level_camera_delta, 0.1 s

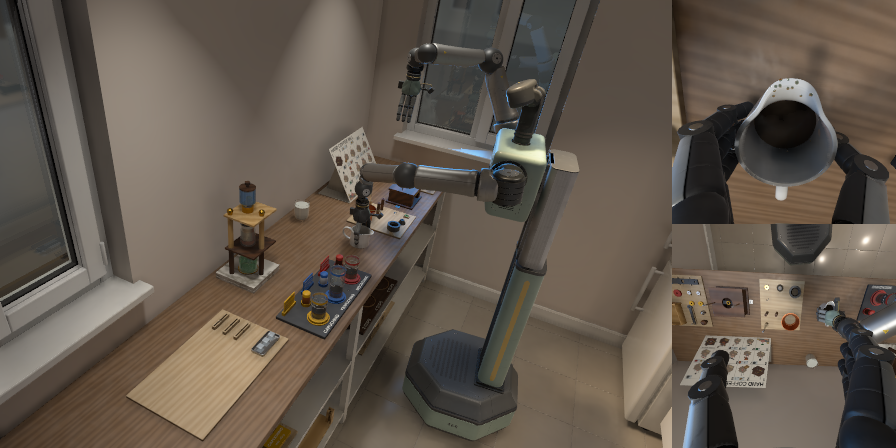R 366 637 2022, 0 100 0, -34 0 -94, 126, tips 0 -75 145, 23 74 147, 0 74 147, -23 74 147. L 210 1155 1828, 5 100 -2, -33 -1 -94, 80, tips 0 51 145, 23 -42 146, 0 -47 147, -23 -40 147. Base. Camera 1198, 5 52 85, 100 -9 0

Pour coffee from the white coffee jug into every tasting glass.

R500500500500500500500 L500499500500500500485t500470497i500516498m500517499r500517497 B500500500
